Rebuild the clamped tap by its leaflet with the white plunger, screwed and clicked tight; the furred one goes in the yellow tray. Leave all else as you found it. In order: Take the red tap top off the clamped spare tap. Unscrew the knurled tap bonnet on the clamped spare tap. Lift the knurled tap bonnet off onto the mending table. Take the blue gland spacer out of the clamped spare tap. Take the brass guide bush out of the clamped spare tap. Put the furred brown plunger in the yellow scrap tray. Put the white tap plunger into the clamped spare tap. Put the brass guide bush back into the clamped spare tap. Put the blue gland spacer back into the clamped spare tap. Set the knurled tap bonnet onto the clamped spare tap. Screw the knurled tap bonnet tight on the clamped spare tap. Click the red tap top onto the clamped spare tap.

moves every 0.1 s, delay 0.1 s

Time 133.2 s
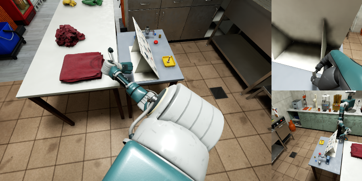C557 R485653403492579561599500513000t515535624i516556625m507545564r490542557l478541551e521623309 E443557

R493445491500494500500e506495509
R494444492500494500500e506493512
R494444492500493500500e504491513
R495444492500492500500e503490514
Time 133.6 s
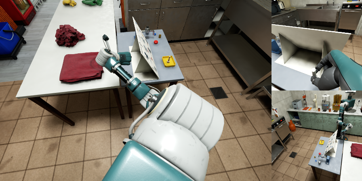C557 R482630400486579560597500523001t515535624i516556625m507545563r490542556l478541551e523621313 E443557

R498443492500490500500e506489516
R502443493500488500500e509488517
R510444493500485500500e517487516
R517446493500483500500e523487514
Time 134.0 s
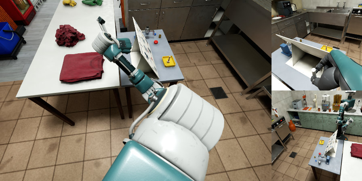C557 R483606397475579557592500540001t515535624i516556625m507545563r490542556l478541551e527616320 E443557

R522450493500482500500e525487512
R522455493500483500500e523488510
R520463494500486499500
R516471495500489499500
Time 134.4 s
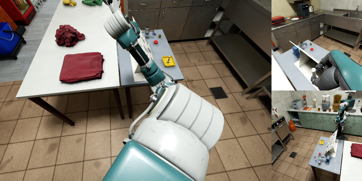C557 R491587395463579549580500561001t515535624i516556625m507545563r490542556l478541551e536611325 E443557

R509483497500493500500
hold
hold
hold
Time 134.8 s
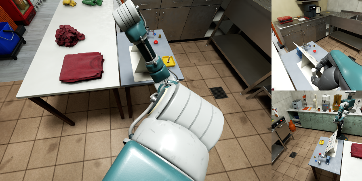C557 R493583394460579546576500565001t515535624i516556625m507545563r490542556l478541551e538610326 E443557

hold
hold
Rt503510497m500500499r500501499l500501500
R501500498
hold
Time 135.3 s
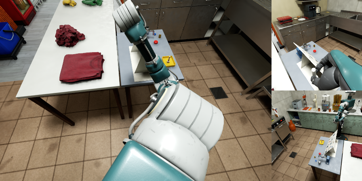C557 R493583394460579546576500565001t515535624i516556625m507545563r490543556l478542551e538610325 E443557

hold
hold
B500499500
B499497500
B497493500
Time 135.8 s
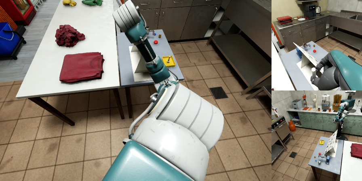C557 R494583394460579547576500565001t516535624i516556625m507545562r490543556l478542551e538610326 E443557

B496489500
B495485500
B494482499
B493478499
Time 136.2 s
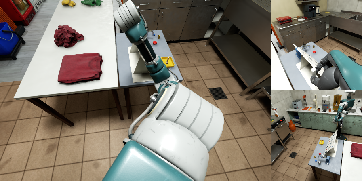C557 R494583394460579547576500565001t516535624i516556625m507545562r490543556l478542551e538610326 E443557

B492475500
B491472500
B489469500
B488466499
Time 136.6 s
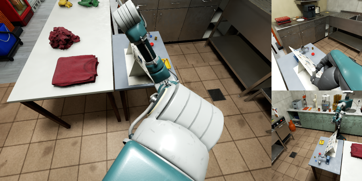C557 R494584394460579546576500565001t516535624i516556625m507545562r490543556l478542551e538610325 E443557

B488463499
B487461499
B486458500
B485456500
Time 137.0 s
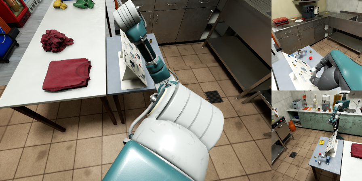C557 R494584394460579546576500565001t516535624i516556625m507545562r490543556l478542551e540610327 E443557

B485454499
B484453499
B484451499
B483450500
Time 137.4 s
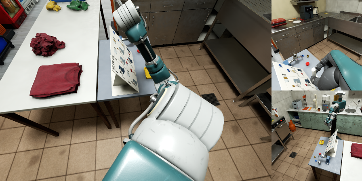C557 R494584394460579546576500565001t516535624i516556625m507545562r490543556l478542551e540610327 E443557

B483449499
B482448499
B482447499
B482447500
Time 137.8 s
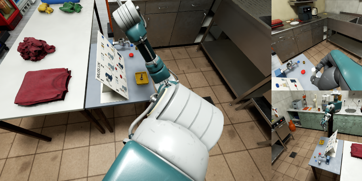C557 R494584394460579546576500565001t516535624i516556625m507545562r490543556l478542551e540610327 E443557

B483447499
B483448499
B483449499
B483449500
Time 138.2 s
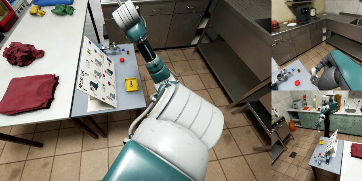C557 R494584394460579546576500565001t516535624i516556625m507545562r490543556l478542551e540610327 E443557

B483450499
B483451499
B484453499
B485455500
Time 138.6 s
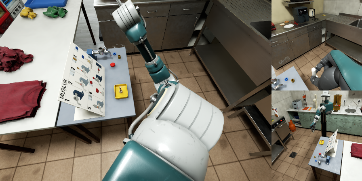C557 R494584394460579546576500565001t516535624i516556625m507545562r490543556l478542551e540610327 E443557

R499499498 B486458500
B487460500
B487462499
B488464499
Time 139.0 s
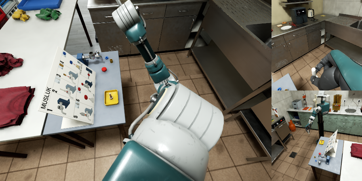C557 R493584394460579546576500565001t516535624i516556625m507545562r490543556l478542551e539610327 E443557

B489467499
B490470500
B491474500
B492477500
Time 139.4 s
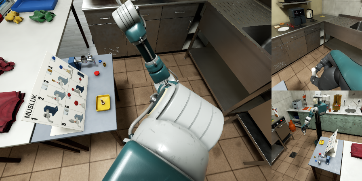C557 R493584394460579546576500565001t516535624i516556625m507545562r490543556l478542551e538610326 E443557

B494480499
B495484500
B496488500
B497491500
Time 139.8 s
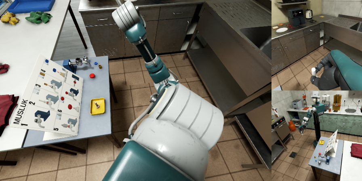C557 R493584394460579546576500565001t516535624i516556625m507545562r490543556l478542551e537610325 E443557

B498494500
hold
B500497504
B500492510
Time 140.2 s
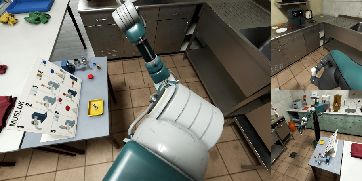C557 R493584394460579546576500565001t516535624i516556625m507545562r490543556l478542551e537610325 E443557

B500486518
B499481524
B499476530
B499471536
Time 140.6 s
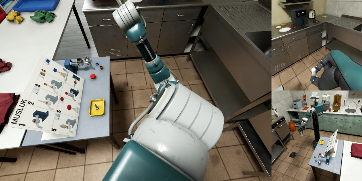C557 R494584395460579546576500565001t516535624i516556625m507545562r490543556l478542551e538610327 E443557

Rt501510497 B500466542
B500463547
B501460551
B501457554
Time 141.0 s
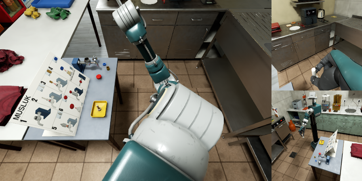C557 R493584394460579546576500565001t515535624i516556625m507545562r490543556l478542551e538610326 E443557

B501454558
B500452560
B500451562
B501450563
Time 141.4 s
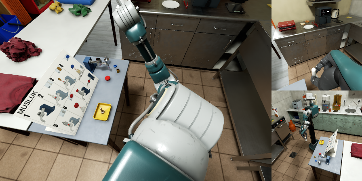C557 R493584394460579546576500565001t515535624i516556625m507545562r490543556l478542551e537610328 E443557

B501449564
B501449563
B501451562
B501453560
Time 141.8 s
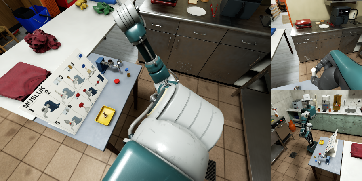C557 R493584394460579546576500565001t515535624i516556625m507545562r490543556l478542551e536610328 E443557

B501454558
B500456555
B500460551
B500464547
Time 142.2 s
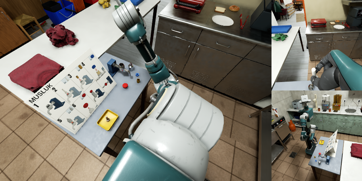C557 R493584394460579546576500565001t515535624i516556625m507545562r490543556l478542551e537610327 E443557

B500467542
B500471536
B499476530
B499481524
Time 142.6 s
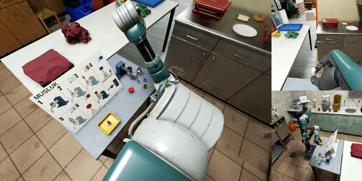C557 R493584394460579546576500565001t515535624i516556625m507545562r490543556l478542551e537610326 E443557

B500486518
B500491511
hold
hold
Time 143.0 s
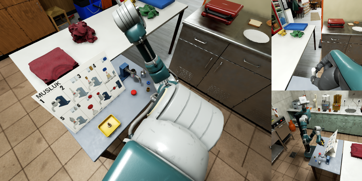C557 R493584394460579546576500565001t515535624i516556625m507545562r490543556l478542551e538610325 E443557

hold
R502515496500498500500 B500500501
R505532494500496500500
R507544492500494500500
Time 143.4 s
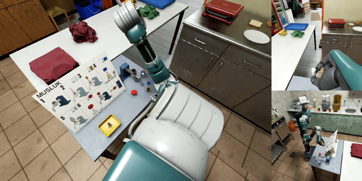C557 R494588393459579545574500567001t515535624i516556625m507545562r490543556l478542551e540614320 E443557

R507548490500493500500e523523457
R507553489500492500500e526520453
R507554489501492500500e525517452
R507554489501493500500e522513454
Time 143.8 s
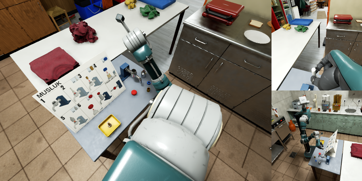C557 R497609390455579541567500574001t515535624i516556625m507545562r490543556l478542551e550623301 E443557

R506552489500493501500e520508459
R506546491500494501500
R504539494500496500500
R502530496500498500500
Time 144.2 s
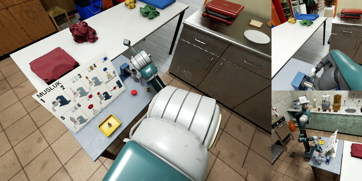C557 R499630386450579537560500580001t515535624i516556625m507545562r490543556l478542551e556626286 E443557

R500522498
R500512499
hold
hold
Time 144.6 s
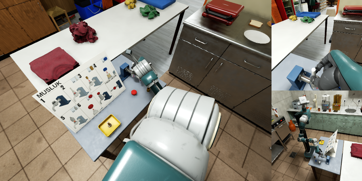C557 R499639386450579536559500581001t515535624i516556625m507545562r490543556l478542551e556626283 E443557

hold
hold
hold
R499498499
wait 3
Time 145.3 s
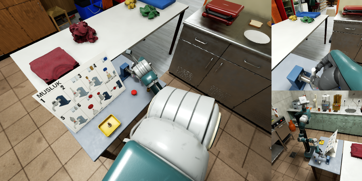C557 R499638386450579536559500581001t515535624i516556625m507545562r490543556l478542551e556626283 E443557

R500500500
R500501500
R500502500
R500503499
R500504499
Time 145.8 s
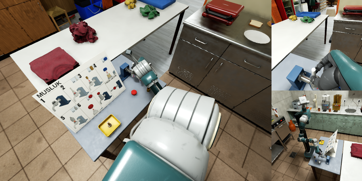C557 R499639386450579536559500581001t515535624i516556625m507545562r490543556l478542551e556627283 E443557

R500505499
R500505499
R500504498e504498500
R500504498e504498501
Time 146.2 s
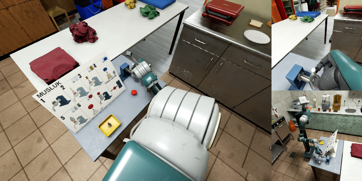C557 R499641386450579536559500581001t515535624i516556625m507545562r490543556l478542551e556627283 E443557

R500504499e502500500
R500505499
R500504499
R500504499
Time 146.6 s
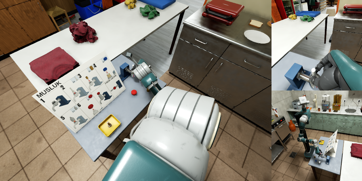C557 R499643386450579536559500581001t515535624i516556625m507545562r490543556l478542551e556627282 E443557

R500504499
R500505498
R500504498t503510497
R500504499
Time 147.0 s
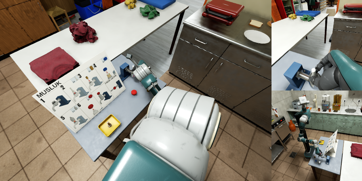C557 R499645386450579536559500581001t515535624i516556625m507545562r490543556l478542551e556627281 E443557

R499505499
R500499499
hold
hold
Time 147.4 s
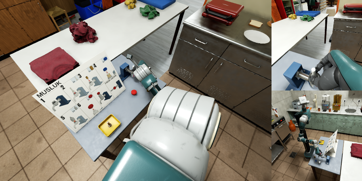C557 R500645387450579536559500581001t516535624i516556625m507545562r490543556l478542551e556627282 E443557

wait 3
Rt501508498i501491497
Rt500503499i500497499
Rt500499500i500501500
Ri500501500
Rt500498500i500502500
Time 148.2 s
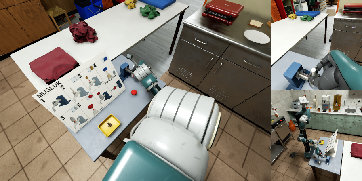C557 R499645386450579536559500581003t516533624i516558626m507545562r490543556l478542551e556627281 E443557

Rt501498500i500502500
Rt500495500i499506500m500500501r500500501l500500501
Rt500494500i499509500m500499505r500498504l501498503
Rm500499504r500499503l501497504
Rm500499507r500498506l500499503
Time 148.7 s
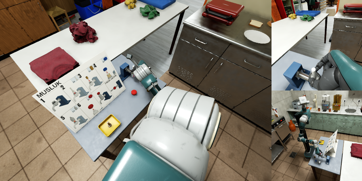C557 R499645386450579536559500581013t516527624i515566625m507544566r490541559l478540553e556627281 E443557

Rm500501504l500499502
Rm499501504r500500504l500500502
R500499498m499500502r500500502
R506493494m500500502r500500502l501500502
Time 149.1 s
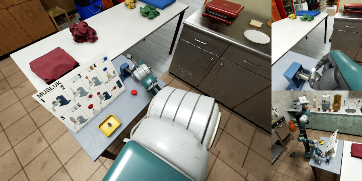C557 R499645386450579536559500581015t516526624i515567626m506545571r490541563l478540556e556627281 E443557

R514487488m500500502r500500502
R522487481501501500500m500500502r500500502l500500502
R526492475502504501500l500500502
R527506471503508503500e514495460
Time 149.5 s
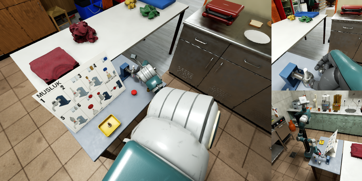C557 R508641379450578538561499579014t516526624i515567626m506544573r490540566l478539558e561625273 E443557

R526520468504512504500m500499501e518490457
R526529466505513504500e519486457
R526531466505514504500e516485459
R525531467504514504500e512485464
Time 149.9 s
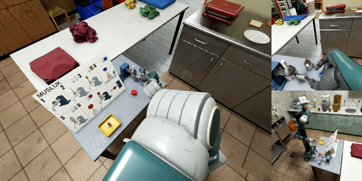C557 R520651367455572552575499567014t516526624i515567626m506543574r490540566l478539559e568620255 E443557

R523529468504513504500e510486469
R521526471504512504500e508488475
R518524475504510504500e505490481
R515519480503509503500e499494483
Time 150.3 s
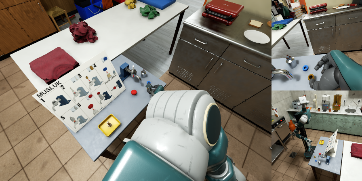C557 R528661356460567563584499554014t516526624i515567626m506543574r490540566l478539559e571616245 E443557

R511515484502507502500e493498483
R506509490501504501500e493500489
Re497500496
hold
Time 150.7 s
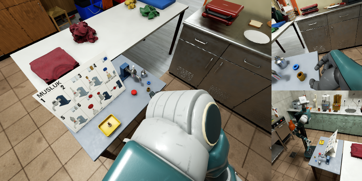C557 R533666351464564568588500547014t516526624i515567626m506543574r490540566l478539559e569615239 E443557

hold
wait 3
R498500500
hold
hold
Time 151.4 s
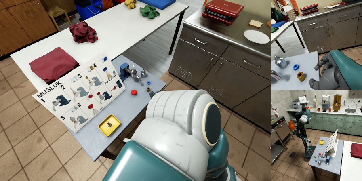C557 R533667351464564567588500547014t516526624i515567626m506543574r490540566l478539559e569615239 E443557

hold
R494505509t500494501i500506500
R489511519t500493501i500507500
R486514525e489517526
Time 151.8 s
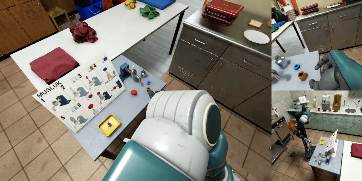C557 R530669355464564568588500547020t515522625i515572626m506543574r490540566l478539559e567618243 E443557

R486514525e489516527
R488511521e490513523
R490507516e492509517
R494503508e496505510
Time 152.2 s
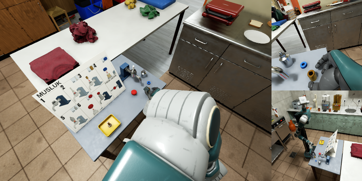C557 R526673363464564567588500547024t515520625i515574626m506543574r490540566l478539559e564622249 E443557

Re499501504
hold
hold
hold
hold
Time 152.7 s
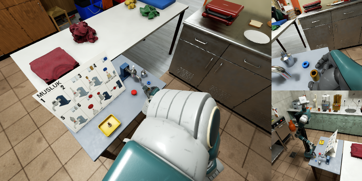C557 R525674365464564567588500547024t515520625i515574626m506543574r490540566l478539559e562623252 E443557

hold
R500500499
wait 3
Rt500508500i500495500
hold
Rt500508500i500495500
Rt500506500i500494500
Rt500505500i500494500
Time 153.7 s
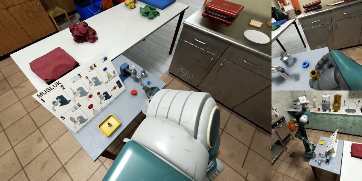C557 R525674365464564567588500547014t516528625i516569626m506543574r490540566l478539559e562623252 E443557

Rt500505500i500494500
Ri500494500
Rt500505499i500496499
Rt500509497i501492497m500500498r500500498l501500499
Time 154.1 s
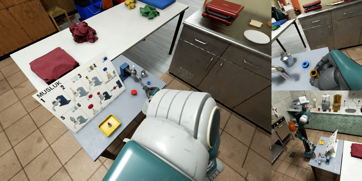C557 R525674365464564567588500547008t516530625i515565626m506543574r490540566l478539559e562623252 E443557

Rt501513496i502488496m500500497r500500497l501500497
R499495500m500500497
R499486500t501513496i502488497m500500497r500500497e508496504
R499475500m500500497r500500497l500500498e520490511
